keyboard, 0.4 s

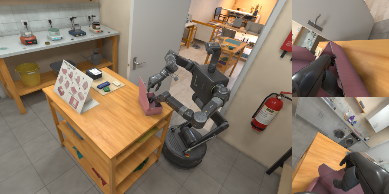R 127 693 997, -13 99 9, -89 -8 -45, 29, tips 15 17 124, 15 78 125, 6 44 74, -10 40 66, -22 39 60. L 165 943 1112, -26 96 -5, 30 3 -95, 96, tips 15 12 122, 21 -102 125, 4 -106 125, -12 -107 122, -28 -103 103. Base. Camera 1807, 7 60 79, 99 -11 0

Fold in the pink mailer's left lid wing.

R> a11 f13 s13 i8 q15 j1 L> x10 thumb 0 -1 1 index 0 1 0
